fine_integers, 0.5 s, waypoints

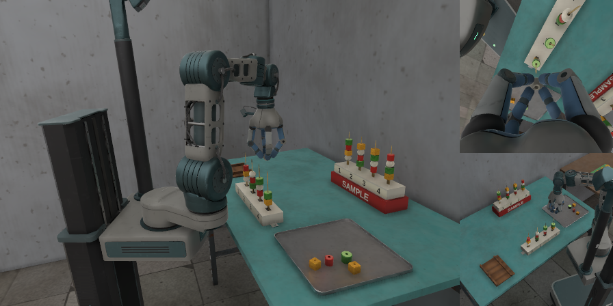R 373 197 252, 0 0 -100, 99 11 0, 20, tips 0 -19 157, 19 0 157, 0 20 157, -19 0 157. Base. Camera 354 -828 574, -10 95 -29, 99 9 -6
37300,19653,25204,-20900,-23431,-22,1964,0,-1906,15665,1933,0,15661,0,1958,15671,-1938,0,15672,0,0,0

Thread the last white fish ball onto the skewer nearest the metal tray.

37222,19532,20911,-20893,-23434,-24,516,0,-1452,15454,1180,0,15306,0,1162,15310,-1138,0,15310,2,1,0
